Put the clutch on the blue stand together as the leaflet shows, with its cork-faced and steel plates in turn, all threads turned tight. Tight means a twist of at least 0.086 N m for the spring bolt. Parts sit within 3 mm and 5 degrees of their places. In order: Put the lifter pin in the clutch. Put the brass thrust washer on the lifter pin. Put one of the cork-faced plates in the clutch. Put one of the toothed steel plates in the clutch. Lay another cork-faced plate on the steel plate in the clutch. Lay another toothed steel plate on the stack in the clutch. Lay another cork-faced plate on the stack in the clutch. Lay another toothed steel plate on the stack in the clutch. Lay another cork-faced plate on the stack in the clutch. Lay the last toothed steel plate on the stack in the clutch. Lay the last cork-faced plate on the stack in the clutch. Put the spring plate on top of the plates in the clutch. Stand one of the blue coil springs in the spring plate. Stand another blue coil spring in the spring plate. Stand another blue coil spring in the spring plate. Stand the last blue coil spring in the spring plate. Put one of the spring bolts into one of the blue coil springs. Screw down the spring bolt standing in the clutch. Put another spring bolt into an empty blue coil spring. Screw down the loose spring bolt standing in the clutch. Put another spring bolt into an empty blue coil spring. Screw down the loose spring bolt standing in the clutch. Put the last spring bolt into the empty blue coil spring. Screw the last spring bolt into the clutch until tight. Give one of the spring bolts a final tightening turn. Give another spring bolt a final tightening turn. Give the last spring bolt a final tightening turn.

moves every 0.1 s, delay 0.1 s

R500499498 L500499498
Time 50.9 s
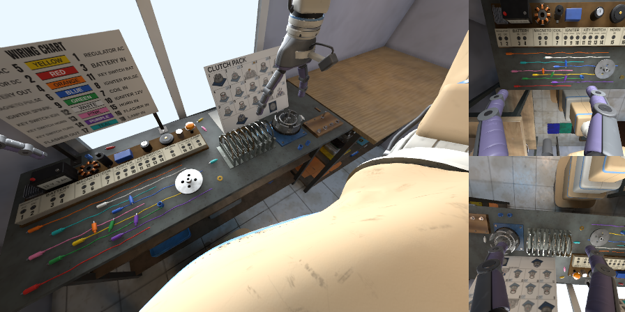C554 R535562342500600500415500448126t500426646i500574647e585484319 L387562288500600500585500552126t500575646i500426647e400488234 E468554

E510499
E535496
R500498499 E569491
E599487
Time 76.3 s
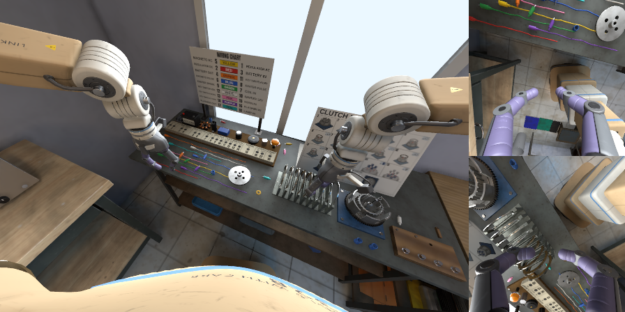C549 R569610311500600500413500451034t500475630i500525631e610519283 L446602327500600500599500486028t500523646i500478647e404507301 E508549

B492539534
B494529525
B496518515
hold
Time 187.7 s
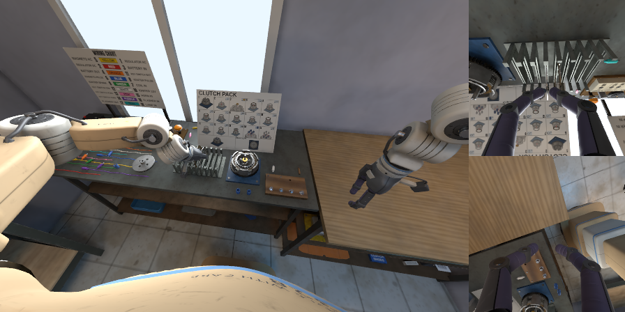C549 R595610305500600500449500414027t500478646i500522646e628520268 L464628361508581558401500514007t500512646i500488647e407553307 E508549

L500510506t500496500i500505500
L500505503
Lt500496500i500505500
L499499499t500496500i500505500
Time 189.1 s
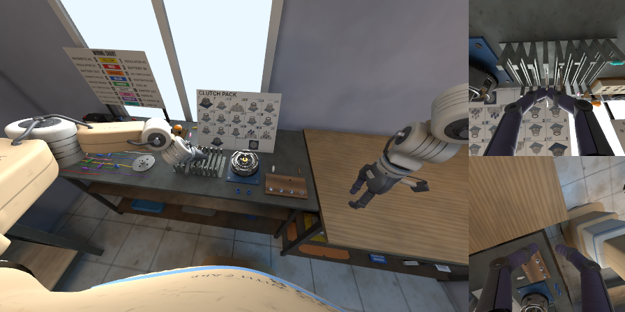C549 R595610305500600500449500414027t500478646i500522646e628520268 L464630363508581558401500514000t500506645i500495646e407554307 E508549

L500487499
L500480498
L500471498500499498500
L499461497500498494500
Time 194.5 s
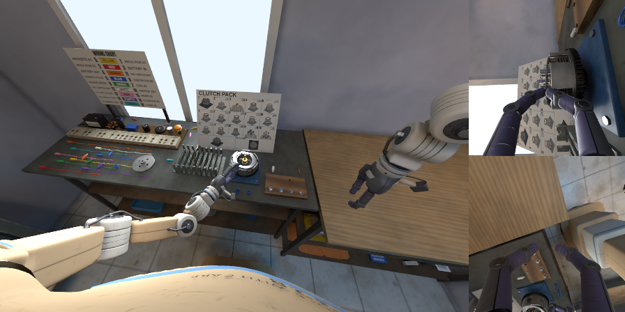C549 R595610305500600500449500414027t500478646i500522646e627520268 L505636352561501579500600499000t500507644i500492646e425601273 E508549

L483497482500500502500
L479494486499503511500t500501501i500498500
L475490492498506521500t500502501e449473520
L469485498496510533500t500502501i500498500
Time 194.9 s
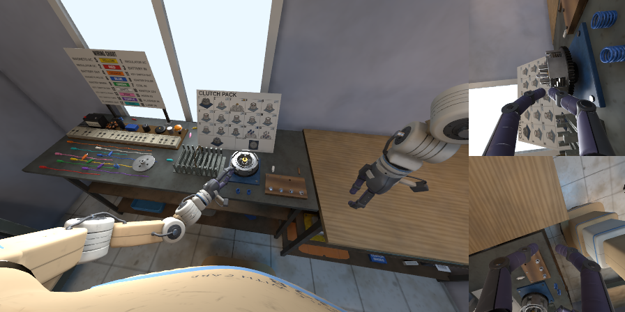C549 R595610306500600500449500414027t500478646i500522646e627520269 L497634347563512577484599498003t500510645i500490646e409596276 E508549

L465482500495512542500t500502501
L465481502494513545500
L467483504494513545500
L463484512495513544500t500501500i500499501e494438539
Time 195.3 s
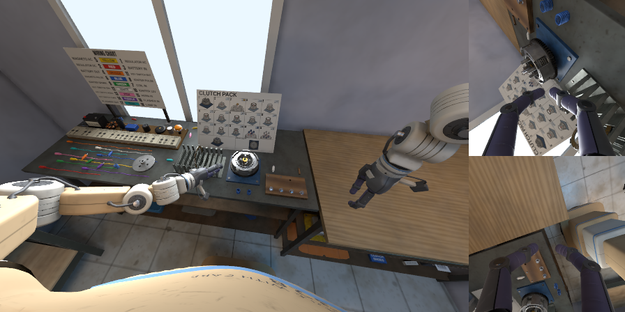C549 R595610305500600500449500414027t500478646i500522646e628520268 L483629347554556563429570499006t500512646i500489646e391572288 E508549

L458486522495512542500e510442541
L455487529495510541500e524450539
L459490531495508537500
L467491527495506531500
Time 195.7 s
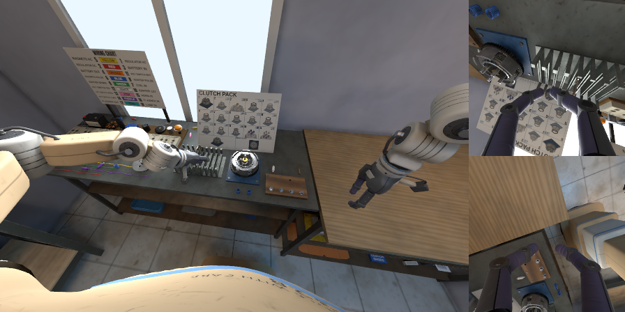C549 R595610305500600500449500414027t500478646i500522646e628520268 L465625357523581554403521510008t500513646i500488647e397552302 E508549

L477493518496504523500
L487495510497502514500
hold
L499498500
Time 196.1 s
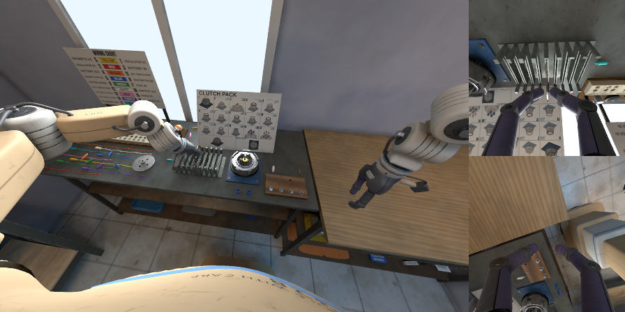C549 R595610305500600500449500414027t500478646i500522646e628520268 L458624362507587549401500514008t500513646i500488647e404548307 E508549

hold
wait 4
L500498498
hold
hold
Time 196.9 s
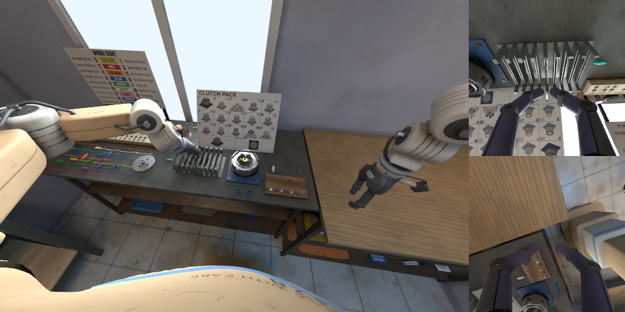C549 R595610305500600500449500414027t500478646i500522646e628520268 L458624362507587549401500514008t500513646i500488647e405547308 E508549

L500504501
L500508504
L501510505
L501509504501501500500t500495500i500506500
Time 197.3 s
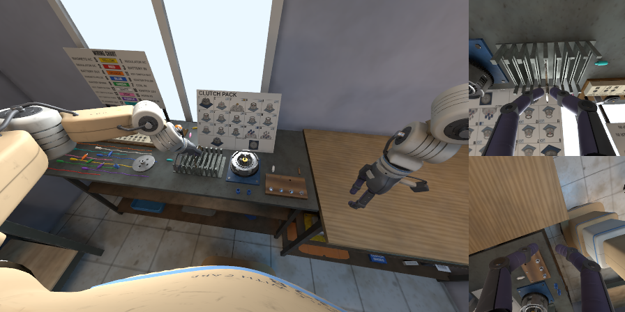C549 R595610305500600500449500414027t500478646i500522646e628520268 L458626364507587549401500514008t500513646i500488647e406549308 E508549

hold
L499500499t500495500i500506500
Li500502499
L499499499t500489495i500518491
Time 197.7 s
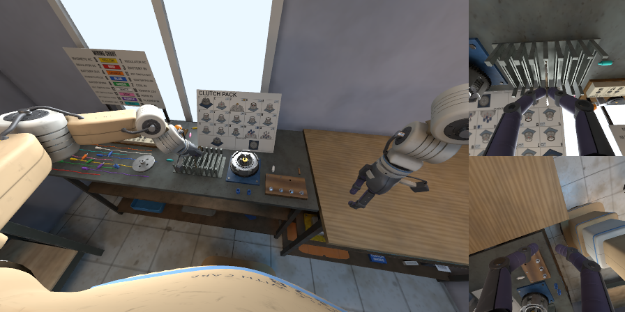C549 R595610305500600500449500414027t500478646i500522646e628520268 L458629365507586550401500515001t500509646i500492648e406550307 E508549

Lt500478487i500533478
Lt500471480i500542467
Li500541468
hold
L500494499t500473482
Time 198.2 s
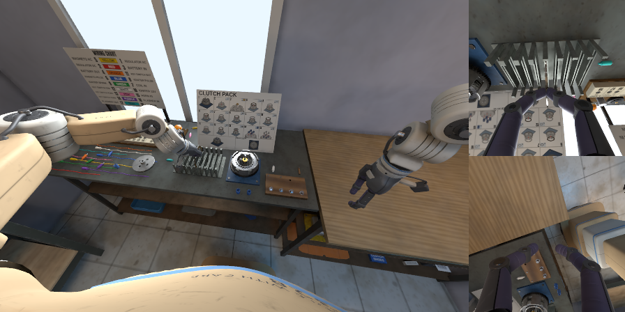C549 R595610305500600500449500414027t500478646i500522646e628520268 L458629365507586550401500514000t500506645i500493646e406550307 E508549

L500490499
L500489498
L500487498
L499478498500499499500
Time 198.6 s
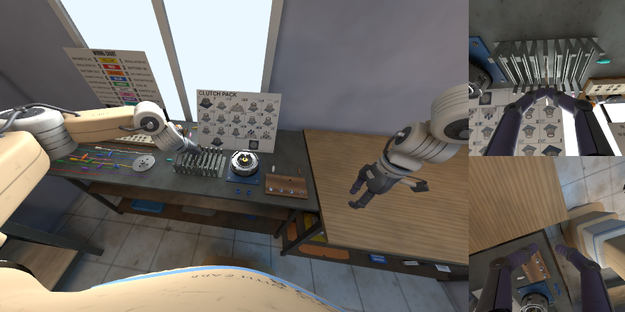C549 R595610305500600500449500414027t500478646i500522646e628520268 L458625364507586550401500515000t500506645i500493646e406548308 E508549

L497467498500499497500
L495456496500499495500
L493449494501498492500
L495450493501497489500e480478490
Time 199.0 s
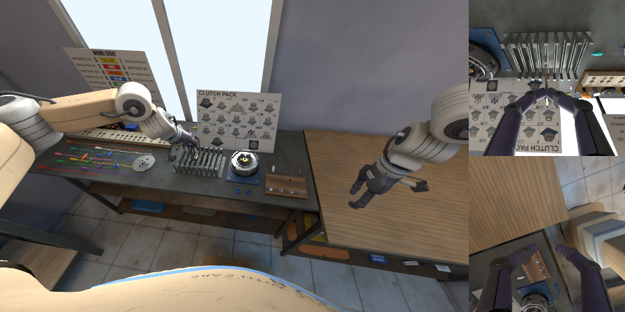C549 R595610305500600500449500414027t500478646i500522646e628520268 L457607363513585551401507512000t500506645i500493646e399540306 E508549

L500459493501496487500
L509477493502495479500
L517498492503493471500
L523510492504492467500
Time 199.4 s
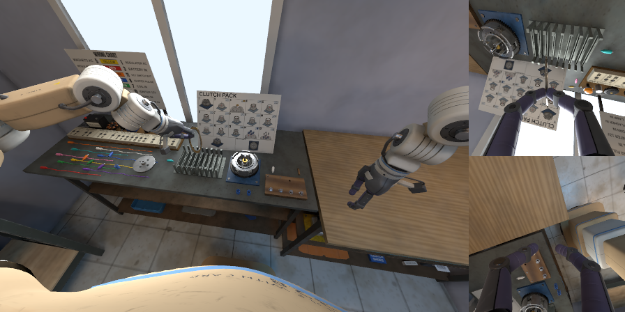C549 R595611305500600500449500414027t500478646i500522646e628521268 L461599361533577555407536505000t500506645i500493646e389542299 E508549

L527515492504492467500
L530519491505492466500
L532520491505491465500e495547478
L532520491505491465500e507552482
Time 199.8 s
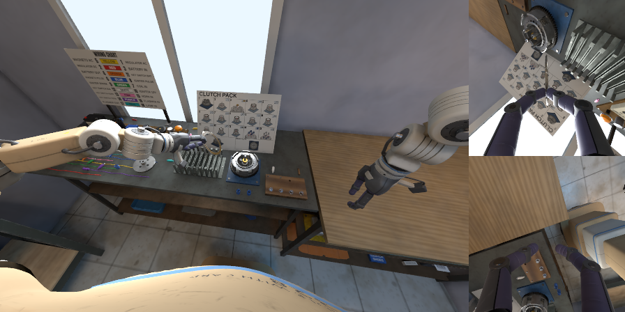C549 R595611305500600500449500414027t500478646i500522646e628520268 L473605358554556563429571499000t500506645i500493646e384555291 E508549

L535523491505491465500e520559484
L535523491506491466500
L537524491506491467500
L539524490505491470500
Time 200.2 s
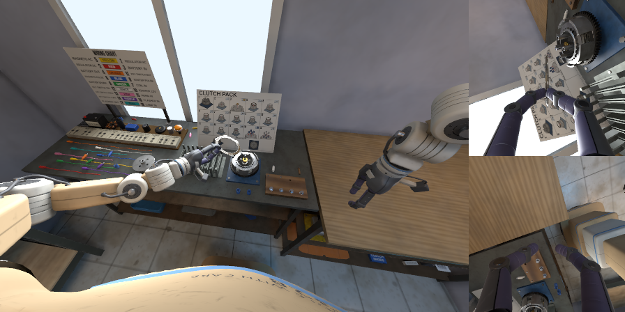C549 R595610305500600500449500414027t500478646i500522646e628520268 L491614355565517574478598497000t500506645i500493646e396583282 E508549

L538523491504492477500
L534525491502495486500
L525525493
L513525496
